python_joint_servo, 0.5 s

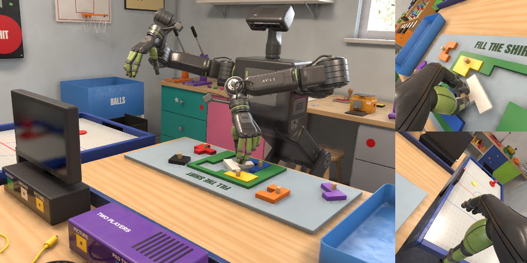R joints 104 49 -67 98 -104 97 -135, 515 -237 262, 0 0 -100, 100 0 0, 96, tips 15 -12 123, 21 106 124, 4 106 125, -13 107 122, -28 104 102. L joints 108 34 -112 102 71 -96 123, 518 215 51, -1 0 -100, -54 -84 0, 4, tips 15 -37 125, 24 -54 126, 6 -58 126, -10 -40 62, -22 -40 56. Torso joints 239. Base. Camera 1426 848 436, -72 -64 -27, -67 74 4
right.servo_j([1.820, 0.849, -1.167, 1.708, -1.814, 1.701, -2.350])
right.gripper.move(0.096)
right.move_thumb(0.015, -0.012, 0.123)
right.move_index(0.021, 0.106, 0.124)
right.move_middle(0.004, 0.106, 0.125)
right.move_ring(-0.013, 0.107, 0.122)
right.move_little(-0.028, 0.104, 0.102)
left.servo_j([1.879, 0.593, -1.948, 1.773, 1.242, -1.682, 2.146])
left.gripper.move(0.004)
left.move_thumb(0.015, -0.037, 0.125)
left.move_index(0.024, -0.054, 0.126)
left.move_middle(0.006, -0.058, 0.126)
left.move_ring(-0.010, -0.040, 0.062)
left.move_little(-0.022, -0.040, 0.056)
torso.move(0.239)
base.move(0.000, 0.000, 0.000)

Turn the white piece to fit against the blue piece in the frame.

left.servo_j([1.953, 0.634, -1.929, 1.810, 1.254, -1.657, 2.001])
left.gripper.move(0.000)
left.move_thumb(0.016, -0.043, 0.123)
left.move_index(0.024, -0.051, 0.125)
left.move_middle(0.006, -0.053, 0.125)
left.move_ring(-0.010, -0.041, 0.062)
left.move_little(-0.021, -0.039, 0.056)
